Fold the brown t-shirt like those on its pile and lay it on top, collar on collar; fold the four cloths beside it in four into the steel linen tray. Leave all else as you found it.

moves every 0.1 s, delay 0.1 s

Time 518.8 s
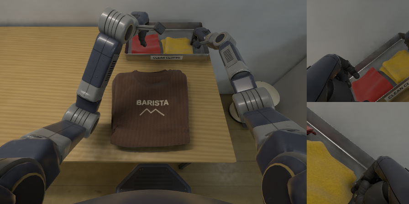C560 R548638423481591537478460589000t521544581i518545624m506544574r490540566l478539559e566596305 L488596379514594532484534407031t515485625i515422625m506456574r490460566l478460559e438610296 E500560

R499501508
R499501506i499504501
R499501503
R499501501i499504501
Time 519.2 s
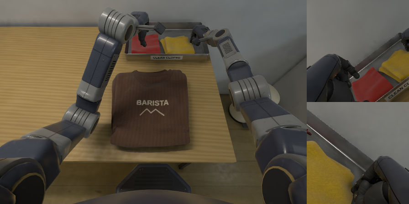C560 R548638427481591537478460589000t521544581i517546624m506544574r490540566l478539559e563590309 L488596379514594532484534407031t515485625i515422625m506456574r490460566l478460559e438610296 E500560

hold
Ri499505501
R500501497
R500500497i499505502
R501494497i499506502
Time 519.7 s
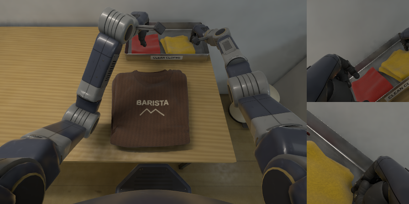C560 R548638428481591537478460589000t521544581i517547624m506544574r490540566l478539559e562589310 L488596379514594532484534407031t515485625i516422625m506456574r490460566l478460559e438610296 E500560

R501487496
R502478495i500502500
R503471493i500497499
R502469487
